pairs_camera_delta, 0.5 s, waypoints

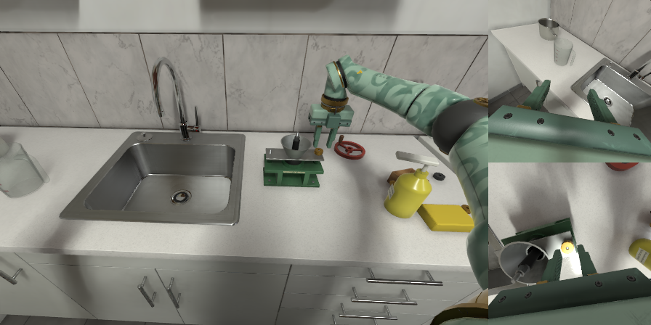R 247 -61 676, 0 78 62, 100 6 -7, 31. L -478 51 306, -47 -6 88, 84 -34 42, 72. Base. Head -28 38. Camera 1400, 0 -79 -62

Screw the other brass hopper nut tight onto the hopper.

R: position x=+0 y=-4 z=-3 rotation rx=+0.3 ry=-45.6 rz=-36.4 | L: position x=+0 y=+0 z=+0 grip=-1 | base forward=+0 left=+0 turn_left=+0.0
